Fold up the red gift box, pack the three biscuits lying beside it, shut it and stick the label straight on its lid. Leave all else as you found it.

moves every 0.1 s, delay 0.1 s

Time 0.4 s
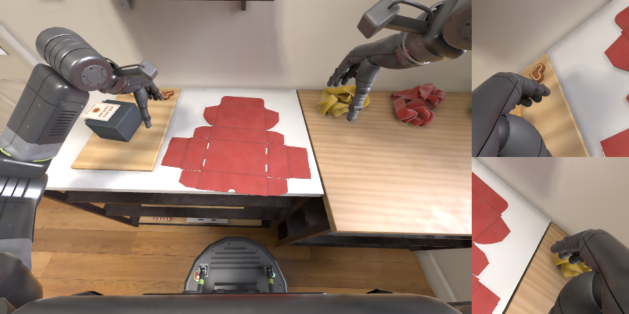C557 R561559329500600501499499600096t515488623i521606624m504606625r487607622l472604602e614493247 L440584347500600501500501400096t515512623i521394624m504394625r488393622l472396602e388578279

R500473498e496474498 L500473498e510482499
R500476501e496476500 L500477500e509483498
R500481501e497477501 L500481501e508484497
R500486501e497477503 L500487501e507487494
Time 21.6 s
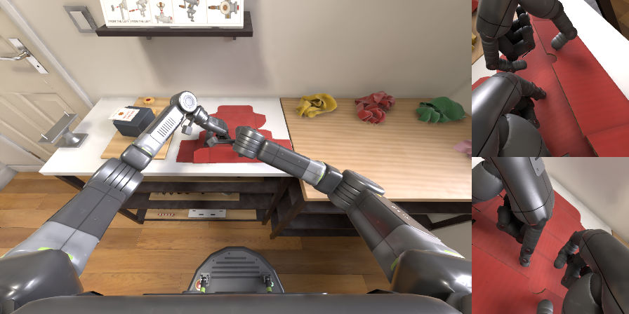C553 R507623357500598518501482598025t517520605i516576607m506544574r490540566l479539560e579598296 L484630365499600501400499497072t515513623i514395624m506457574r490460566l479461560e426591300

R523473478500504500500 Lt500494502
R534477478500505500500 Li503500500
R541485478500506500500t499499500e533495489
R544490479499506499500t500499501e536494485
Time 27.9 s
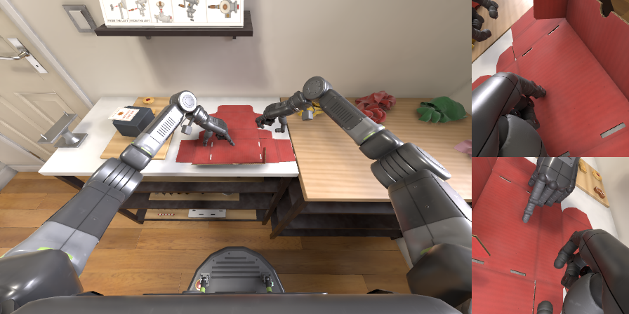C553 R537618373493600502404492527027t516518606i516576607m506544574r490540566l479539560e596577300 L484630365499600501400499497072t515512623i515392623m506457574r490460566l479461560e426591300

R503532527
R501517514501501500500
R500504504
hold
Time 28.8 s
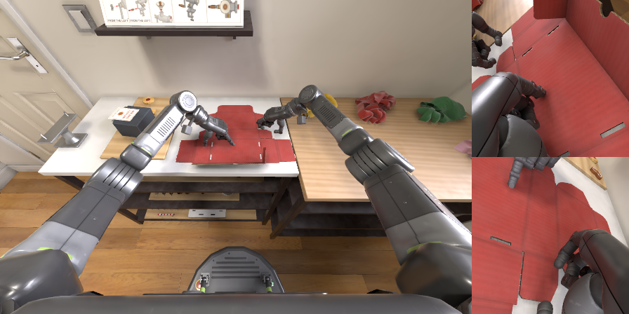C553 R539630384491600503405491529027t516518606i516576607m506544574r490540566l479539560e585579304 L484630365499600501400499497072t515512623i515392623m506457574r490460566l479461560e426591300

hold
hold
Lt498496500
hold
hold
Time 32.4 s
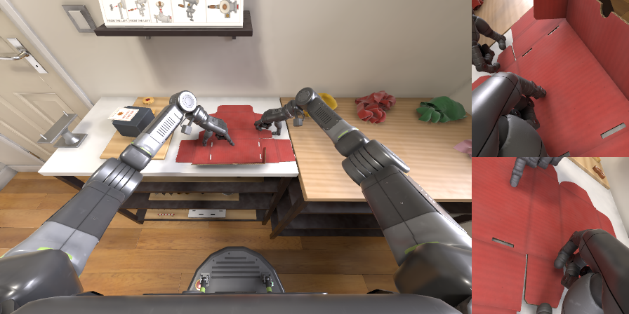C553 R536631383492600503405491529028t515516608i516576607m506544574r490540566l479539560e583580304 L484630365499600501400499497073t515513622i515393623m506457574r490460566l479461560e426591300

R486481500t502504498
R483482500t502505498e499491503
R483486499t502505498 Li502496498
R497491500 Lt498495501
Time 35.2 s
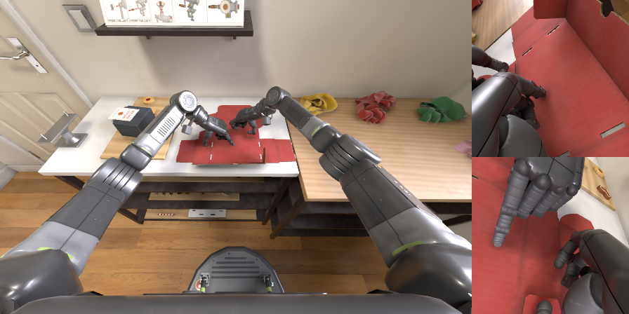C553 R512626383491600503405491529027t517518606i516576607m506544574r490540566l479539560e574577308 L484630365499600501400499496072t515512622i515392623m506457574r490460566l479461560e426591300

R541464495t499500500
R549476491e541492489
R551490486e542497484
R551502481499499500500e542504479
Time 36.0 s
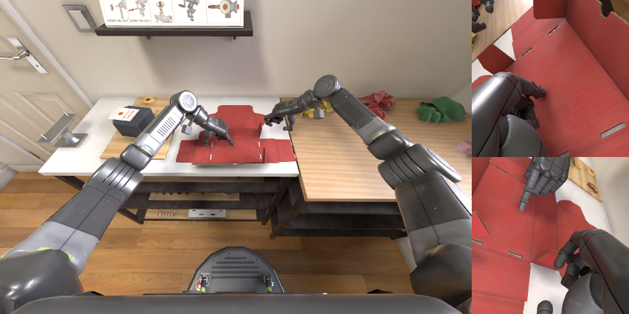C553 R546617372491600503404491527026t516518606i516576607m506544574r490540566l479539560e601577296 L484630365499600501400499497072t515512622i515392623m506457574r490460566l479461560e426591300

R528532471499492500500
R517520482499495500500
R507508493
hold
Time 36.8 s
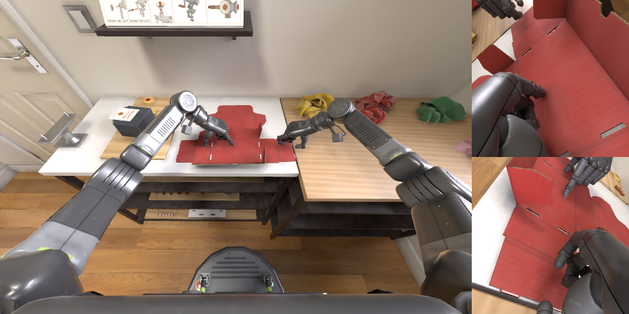C553 R557629361491600502402491516026t516518606i516576607m506544574r490540566l479539560e610582287 L484630365499600501400499497073t515512622i515392623m506457574r490460566l479461560e426591300

hold
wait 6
R499508500500500498500
R498515500499500497500
R496513500499500497500
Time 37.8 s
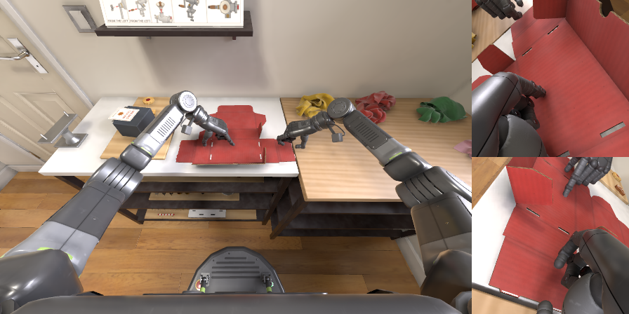C553 R557630361492600502402492516026t516518606i516576607m506544574r490540566l479539560e609582287 L484630365498600501400499497073t515512622i515392623m506457574r490460566l479461560e426591300

R495506501
R495501501 Li503498499
R495499501 Li503498499
R496495500i500500501 Li503498499
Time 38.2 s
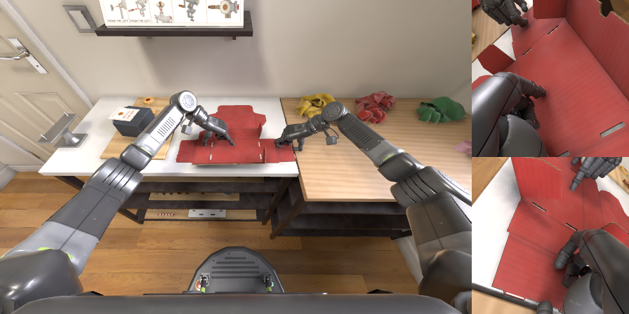C553 R556634361495600501402495516027t516518606i516575607m506544574r490540566l479539560e608583288 L484630365499600501400499497073t515512622i515392623m506457574r490460566l479461560e426591300

R496490500
R495486500499500497500
R493486501499500493500t501502499
R491486501499500490500
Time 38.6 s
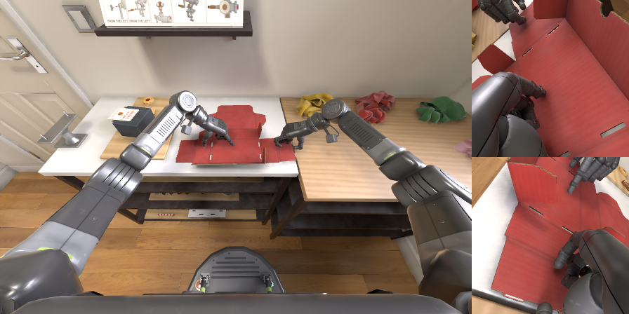C553 R555630361498600500401498516028t516517607i516575608m506544574r490540566l479539560e608581289 L484630365499600501400499497073t515513622i515393623m506457574r490460566l479461560e425591300

R489487500498500488500t501503499
R487488500498500488500e492485514
R485490500498500488500 Li502497498
R484492500498500488500t501504498
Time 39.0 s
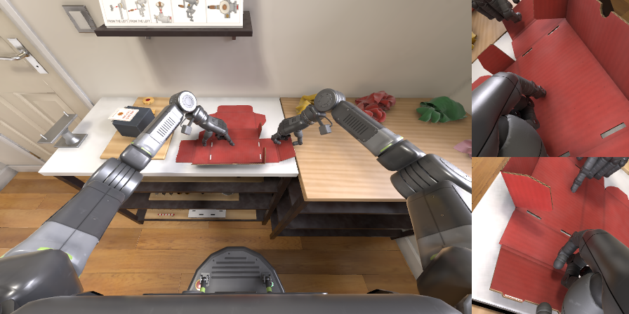C553 R553626361512599498402512516028t516516607i516575608m506544574r490540566l479539560e606577293 L484630365499600501400499497073t515513622i515393623m506457574r490460566l479461560e425591300

R483493500497500488500
R482495499497500488500t500505498
R484496499498500490500
R499492499500500500500
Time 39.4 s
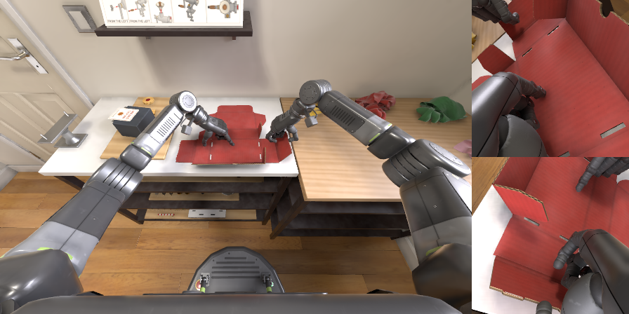C553 R548622361529596495406529516027t517518606i516575608m506544574r490540566l479539560e600572299 L484630365499600501400499497073t515512622i515393623m506457574r490460566l479461560e426591300

R516489500502500512500
R528498501503500518500t500499500
R528514500503500520500t500497501 Lt499496501
R520525500503500520500
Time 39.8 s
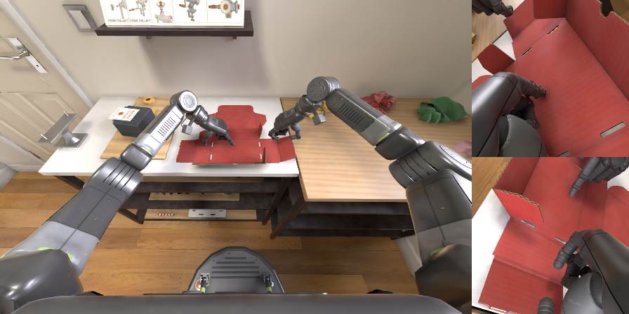C553 R552619360519598497403519516023t517521605i516575608m506544574r490540566l479539560e605573295 L484630365498600501400498497072t515512622i515392623m506457574r490460566l479461560e426591300

R512527501503500519500
R504523501503500518500 Li503497498
R498518500502500516500
R489511500501500510500
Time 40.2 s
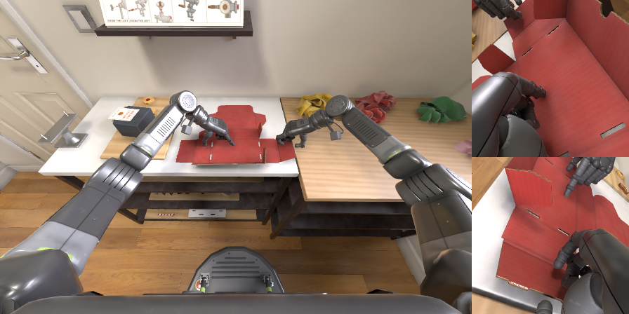C553 R556630361488599502402488516026t517518606i516575608m506544574r490540566l479539560e609584286 L484630365499600501400499497072t515512622i515393623m506457574r490460566l479461560e426591300

R481503500
R480491500500500498500e498495505
R484480500500500496500e500488507
R484472501499500493500e499484510
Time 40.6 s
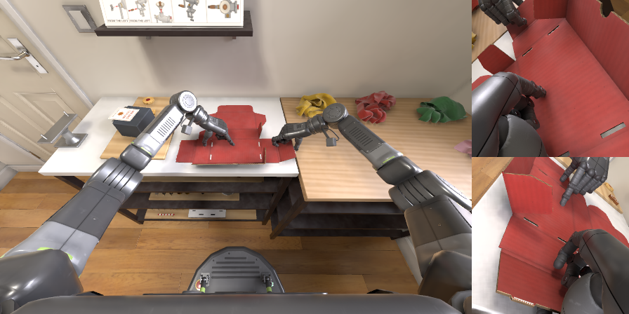C553 R550631360484599503403483516026t517518606i516575608m506544574r490540566l479539560e608585287 L484630365499600501400499497072t515512622i515393623m506457574r490460566l479461560e426591300

R479471500498500492500e494483514
R472475500498500491500
R467479500498500491500 Li502496498
R462486500499500494500t499501500
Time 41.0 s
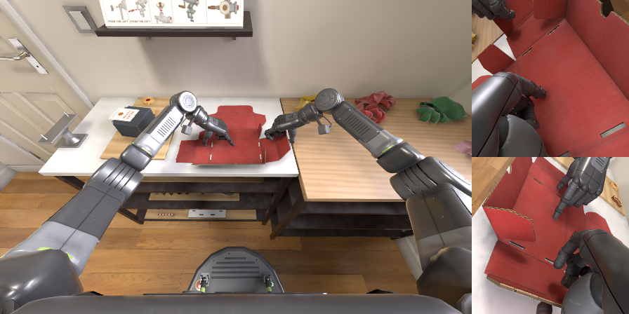C553 R542620361494600501402494516027t517518607i516575608m506544574r490540566l479539560e606579292 L484630365499600501400499497072t515512622i515392623m506457574r490460566l479461560e426591300

R460490500
R460494499
R461497500t500504498
R473500500
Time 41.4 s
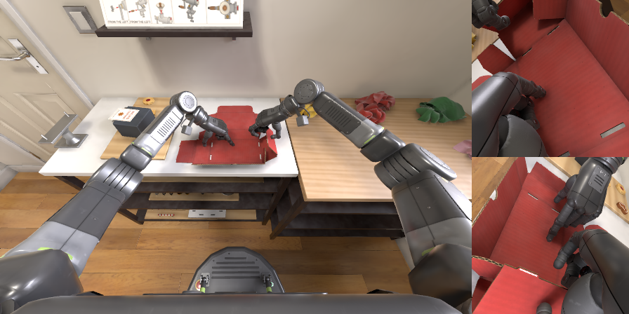C553 R525615360500600500401500516027t516518607i516575608m506544574r490540566l479539560e595577300 L484630365499600501400499497072t515512622i515392623m506457574r490460566l479461560e426591300

R487499500t500502499
R503487501
R515473501
R519468501e513483499
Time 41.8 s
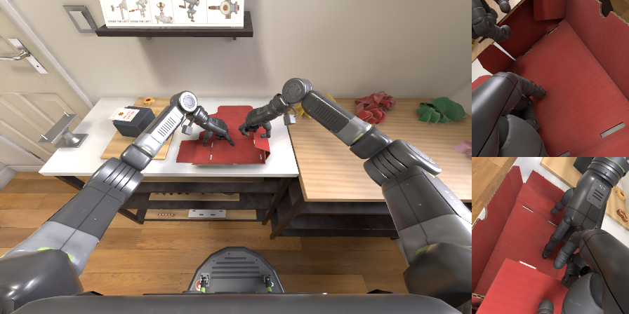C553 R521613360500600500401500516025t516519606i516575608m506544574r490540566l479539560e594576301 L484630365498600501400498497072t515512622i515392623m506457574r490460566l479461560e426591300

R516472500t501499501
R509483500
R503494501 Li502497499
R501500501t500499500
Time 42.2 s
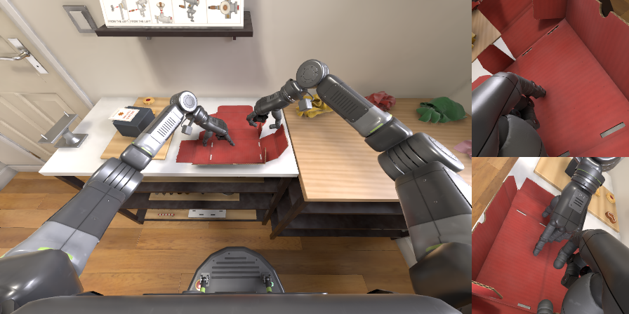C553 R527602360499600500401499516026t517519607i516575608m506544574r490540566l479539560e598570301 L484630365498600501400498497072t515512622i515392623m506457574r490460566l479461560e426591300

hold
hold
Li503498499
hold
Li502499499
Li502498499
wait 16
R492503504500497499500t500499500i500501500 L500500497499500501500t499493503i501500500
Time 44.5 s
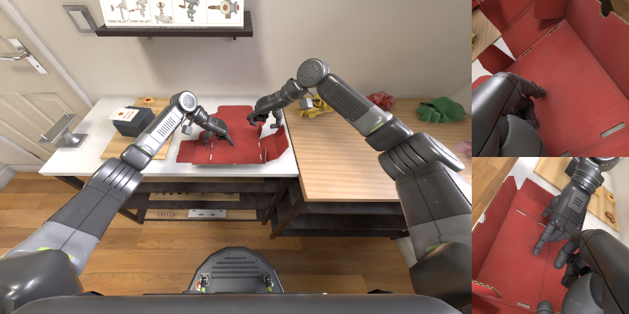C553 R527602360499600500401499516026t517518606i516575608m506544574r490540566l479539560e598570301 L484630365499600501400499497072t515512622i515392623m506457574r490460566l479461560e426591300

R485506508500495499500t499494505i499507505 L498486498499498501500t500484503i500507502
R480507509500493499500t499489512i499512513 L493479498499491500500t501483498i500513502e485495498
R481506507500493499500t500488515i499509514 L488476497500484500500i499512501
R481507505500494498500t499492511 L485479495501481499500t500492490i500509499
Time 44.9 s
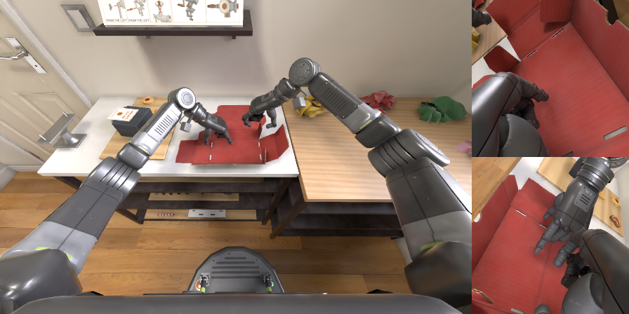C553 R522604362500600500401500510036t516512612i515583615m506544574r490540566l479539560e592570303 L483626364498600500400498492053t515498625i515401626m506457574r490460566l479461560e423590298

R484510505500494498500i500502504 L486482495501481498500t501490485i500509491
R489516504 L487486495501481498500t501490487i501512484
R493520503 L489489494501481498500t500496492i501511484
R497522500 L491491492501480498500t499501499i500504495
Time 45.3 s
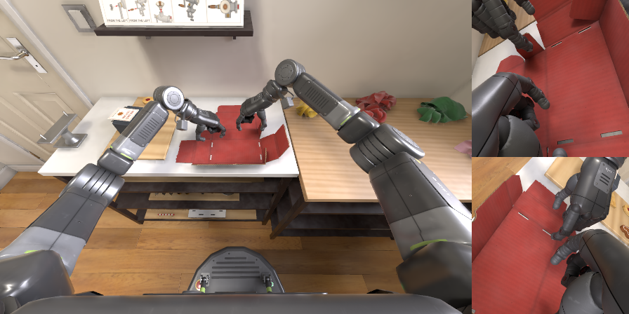C553 R516610365503600499400503502047t515505623i515589624m506544574r490540566l479539560e583572306 L477618362501600501408501462030t516483608i516420614m506457574r490460566l479461560e412592292

R499521498 L492492492502480498500t501489497i501509498m500500498r500499498l500500498
R502521497 L492493491502481498500t500498499i500500498m501500500r500499500l500499500
R502521498 L491494490502481498500t500497499i500502498m501500500r500500499
R502522498 L491495489502481499500t500504500i500498498m500500501r500500501l500500501
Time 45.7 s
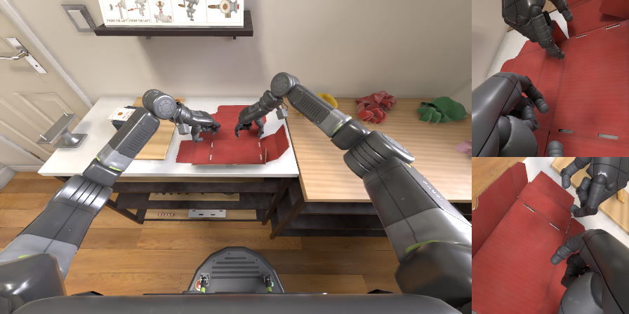C553 R515619365503600499400503502047t515505623i515589624m506544574r490540566l479539560e582576305 L473615359503600504422505438022t516479606i516425608m507457574r490459566l479461559e406595286

R501521499 L492495489502481498500
R501519499e499506498 L492496488502481498500t500502500
R501517499 L492496488502481498500
R501519499 L493497488502481499500
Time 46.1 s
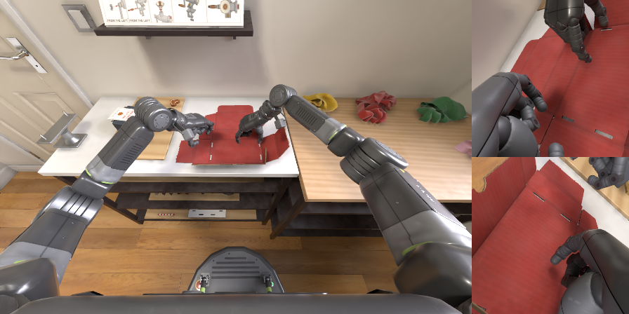C553 R515627365503600499400503502047t515505623i515589624m506544574r490540566l479539560e582579304 L470613355504600508442509419026t516481606i516425607m506457574r490460566l478461560e402598280

R500520498 L494498488502481498500
R502520498 L494499488502480498500
Ri500503500 L493500489502480498500
R503519499499500497500 L493503486502481499500
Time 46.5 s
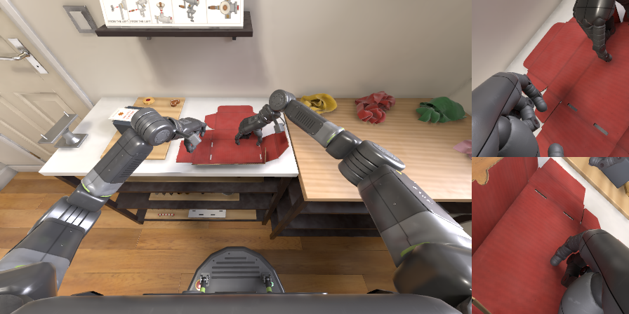C553 R515629366500600501400500502046t515504623i515587624m506544574r490540566l479539560e581581305 L467613352504599512464513408026t516482606i516425607m506457574r490460566l478461560e401602278

Ri500504501 L492507482501481500500
Ri500504501 L493510479501481500500
Ri500505501 L493512477501481500500
Rt499500500i500505501 L494515476501480500500
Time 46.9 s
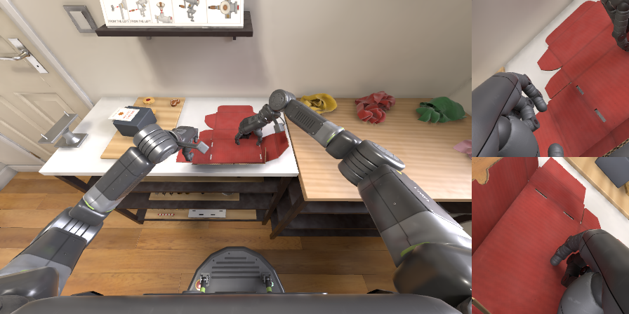C553 R515629366500600501400500502046t515504623i515587624m506544574r490540566l479539560e581581305 L463615343501599516494516402026t516482606i516425607m506457574r490460566l478461560e403608271

Ri500506501 L494516479501482501500
L496521488500488501500
L499525500
Ri500507501 L500526511
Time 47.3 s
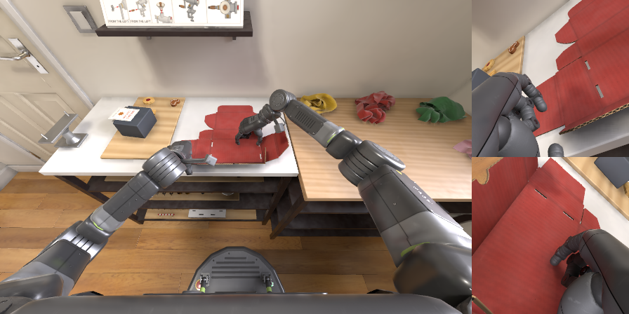C553 R515629366500600501400500502046t515505623i515587624m506544574r490540566l479539560e581581305 L461621335498598518514518403026t516482606i516425607m506457574r490460566l478461560e405612266

Ri500507500 L500522518
Rt499499500 L501518523
Rt498499501i499508500 L502513526500501500500
L502504525499506500500e499493513
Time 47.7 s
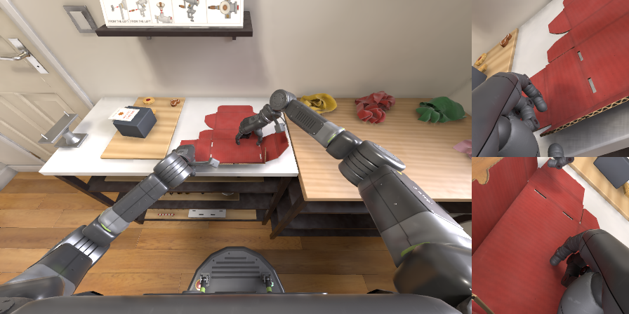C553 R515629366499600501400499502046t515505623i515588624m506544574r490540566l479539560e581581305 L461631342497599517515517403026t516482606i516425607m506457574r490460566l478461560e407614266

L503495522497512499500
Rt499498499i500509499 L505490520496516499500
Rt499498499 L508490518496518500500
Rt498498499i500510499 L512490516497520500500
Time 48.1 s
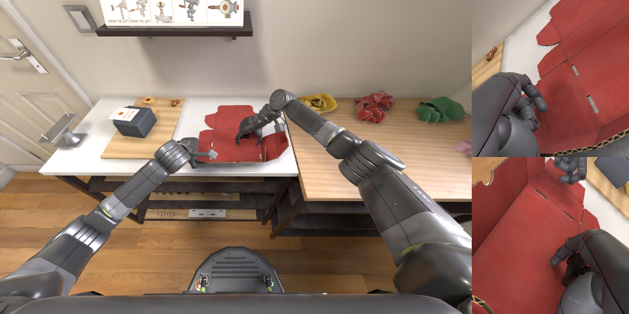C553 R515629366500600501400500502046t515505623i515587624m506544574r490540566l479539560e581581305 L463630350500599513498513401026t516482607i516425607m506457574r490460566l478461560e405609272

Rt497498500 L514490514497520500500
Ri500510499 L517491511496519500500
L519491509496519501500
Ri499511499 L517493506497516501500
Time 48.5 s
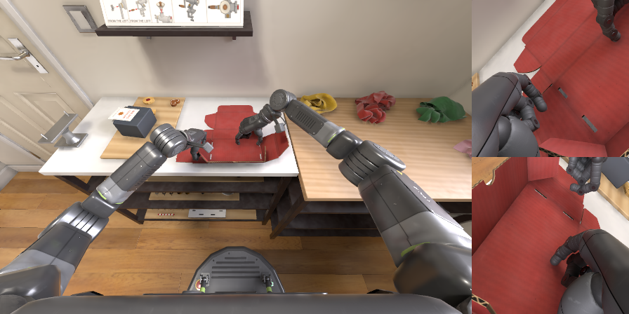C553 R515629366500600501400499503046t515505623i515588624m506544574r490540566l479539560e581581305 L468626354502600509473509404026t516482607i516425607m506457574r490460566l478461560e405605277

L514495503498513500500
Rt497499501 L512497501498511500500
Ri500512500 L512497500498511501500t501499499
L516497498499514501500
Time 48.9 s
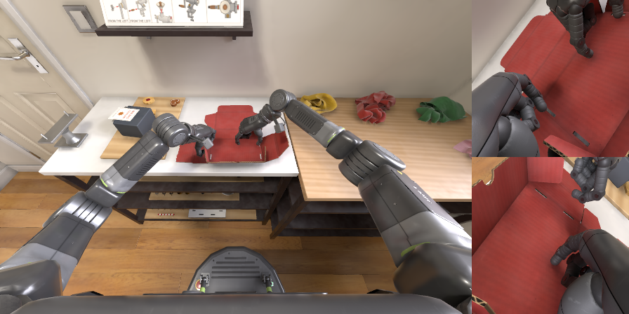C553 R515629366500600501400500503046t514505623i515588624m506544574r490540566l479539560e581581305 L475623355502600505453505412026t516482607i516425607m506457574r490460566l478461560e407601283

L521496495499517500500
L523497492499519500500t501500500
L522500490499519500500
Ri499513499 L521503489499519500500
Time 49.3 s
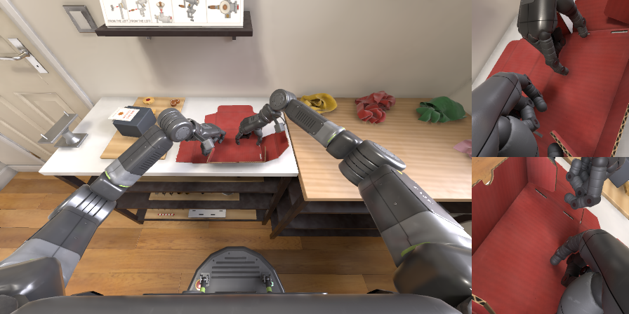C553 R515629366500600501400500503045t515506624i515588624m506544574r490540566l479539560e581581305 L482622352502600503435504424025t516481606i516425607m506457574r490460566l478461560e409600286

Rt496497500 L519506489500519500500
L517509488500519500500
Rt496496499 L514510487500519500500
L512511487499520500500
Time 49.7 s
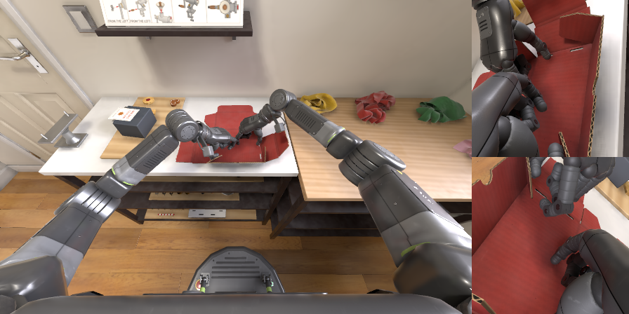C553 R515629366501600501400501503051t514504624i514597624m506544574r490540566l479539560e581580305 L491624346503600502415504448025t516481606i516425607m506457574r490460566l478461560e411600288

Rt500505501i501492502m500500499r500500499l500500499 L510511488499518500500t501500501
Rt501514501i501481502m500500497r500500497l500500497 L506508493500511499500
Rt502522500i502472501l501500497 L501502500500505499500t501501501
Rt501527498i502468499m500500497r500500497 L496488516499502500500
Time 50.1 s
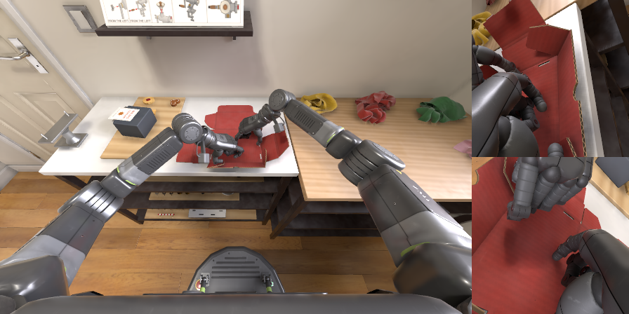C553 R515629366501600501400501502051t515504624i514596625m506544573r490540565l478539559e581580305 L495627342503600502406504466026t516481606i516425607m506457574r490460566l478461560e412600288

Rt502530497i503467499m500500497r500500497l501501498 L491473530499502500500
Rt502523497i503471498m500500497l501501498 L481465533500503500500
Rt501508498i502480499m500500497r500500497l500500498 L470467528500503500500t499500499
Rt497475502i500507499m500500505r500500502l500500502 L462477527500502499500
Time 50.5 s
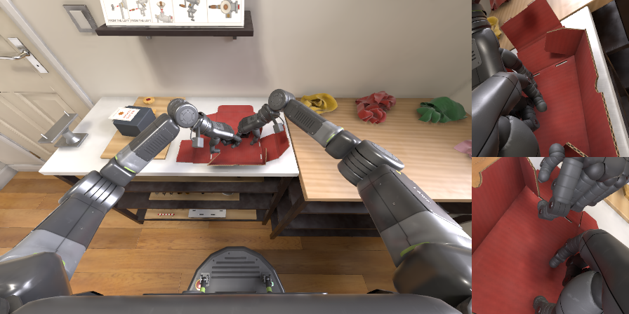C553 R513629366498600501400498502019t517530622i515582625m506544569r490540561l479540555e581581305 L491619350504600501405504470026t517482607i516425607m506457574r490460566l478461560e414594293

Ri500510499 L459488531
Rt497476501i500510498m500500505r500499503l500500502 L460500533501500499500
Rt497472501i500509499r500500502l500500502 L462508535501500498500
Rt496470500i499509499r500500502 L469520537
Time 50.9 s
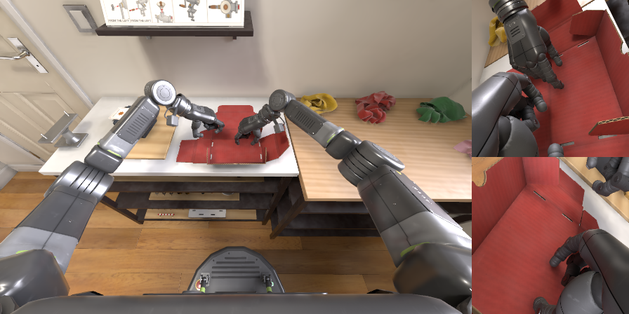C553 R514629366500600501400499502028t515522622i515586623m506544574r490540564l479540557e581581305 L473613364506600502404506472026t516482606i516425607m506457574r490460566l478461560e410587296

Rt496470499l500500502 L478528538500498499500
Rt496471498i499508500r500500502 L488536537501497499500
Rt497476497l500499501 L495538534501497499500
Rt502498500 L500526521
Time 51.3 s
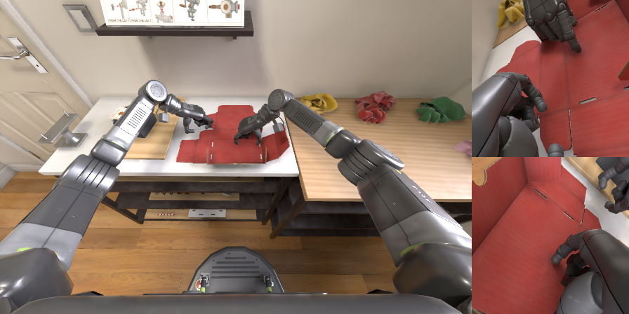C553 R515629366501600501400501502056t512497622i515592622m506544574r490540566l479540559e581581305 L464623377508600502405508470026t516482606i516425607m506457574r490460566l478461560e416586299

Rt501504501i500503501
Rt503506501 L500501502
Rt501507500i499502501
Rt501508500i499500501
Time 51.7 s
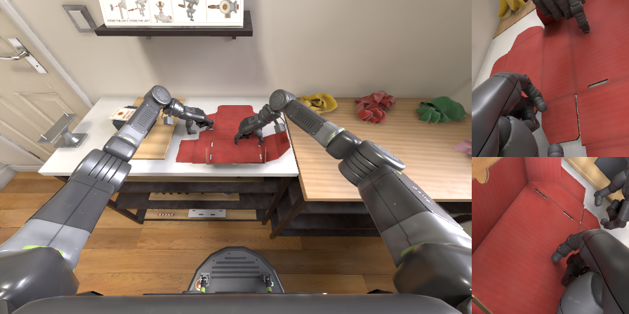C553 R515629366500600501400500502057t512496622i515593623m506544574r490540566l478539560e581581305 L464629382509600502405509469026t516482606i516425607m506457574r490460566l478461560e421585302

Rt501509500i499498501 L502505501
Rt501510500i499496502 L503512502
Ri499495501 L504514502
Rt500510499i499493501 L504509502
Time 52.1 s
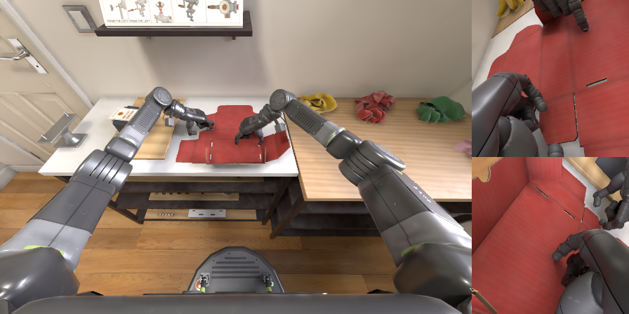C553 R515629366500600501400500502055t512499623i515596624m506544574r490540566l478539560e581581305 L464631382508600503405509468026t516482606i516425607m506457574r490460566l478461560e422586302

Rt499510499i499491501 L504504502
Ri500490501 L506501501
Ri500488501 L506499501t501500500
Rt499511499i500487501 L505496501
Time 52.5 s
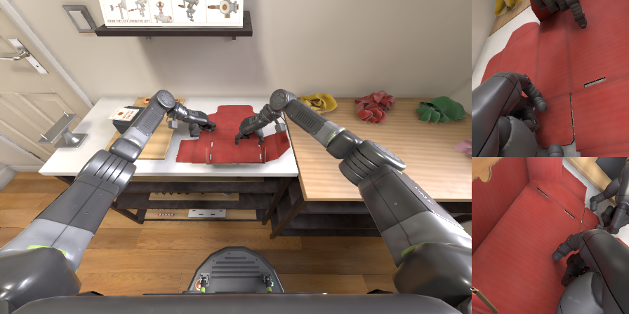C553 R515629366500600501400500502055t512500623i515596624m506544574r490540566l478539560e581581305 L466634383508600503405508468027t516483606i516425607m506457574r490460566l478461560e423586303

Ri500486501 L505492501t502498500
Rt500505500 L505487501
Ri500488502 L508484501
L511482501t502497499
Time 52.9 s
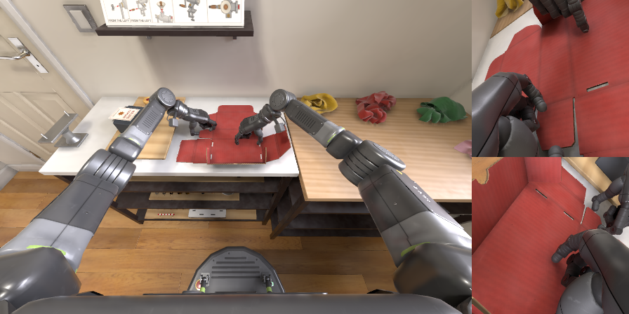C553 R515629366500600501400500502049t512503623i515592623m506544574r490540566l478539560e581581305 L467630383508600503405509469028t516484607i516425607m506457574r490460566l478461560e423585303

Rt500507499i500488501 L515483501t502496498
Ri500488501 L518484501e502493503
L510488501
Ri501487500 L494494500t502497499
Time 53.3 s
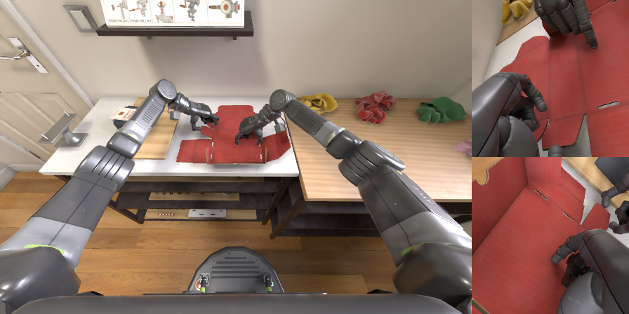C553 R515629366500600501400500502049t511503623i515591624m506544574r490540566l478539560e582581305 L471623383508600503405509469027t516482606i516425607m506457574r490460566l478461560e424583304

Ri501486500 L481505501
Ri501485500 L479520501t499501500
Rt500506500i501484501 L488529501t498502501
L498527501
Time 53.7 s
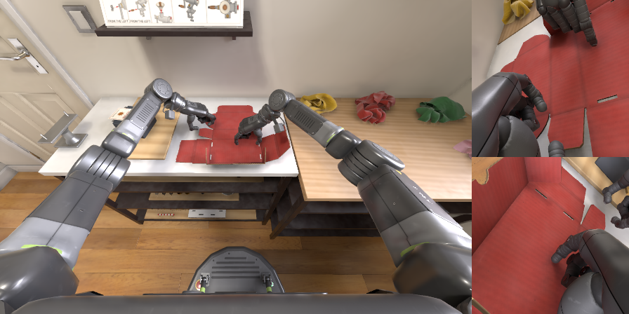C553 R514629366500600501400500502047t512506623i515591624m506544574r490540566l478539560e581581305 L466625383508600503405509469024t518480606i516425607m506457574r490460566l478461560e421583303

L508518501
Ri500486500 L515509501
Rt500503500 L518499501
L517491501
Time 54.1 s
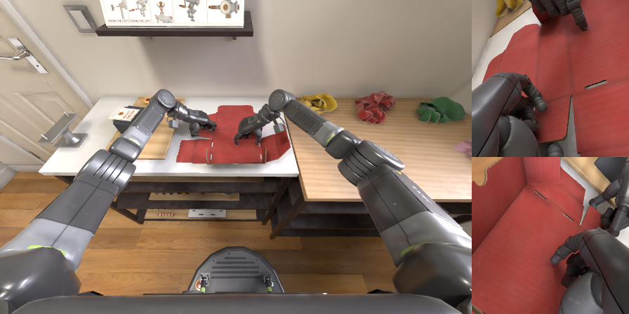C553 R514629366500600501400500502044t511507623i515589624m506544574r490540566l478539560e581581305 L468633383509600502406509469026t516482606i516425607m506457574r490460566l478461560e425586303

Rt501502500 L515484501
L515481501
Ri501487500 L519483501
L523487501
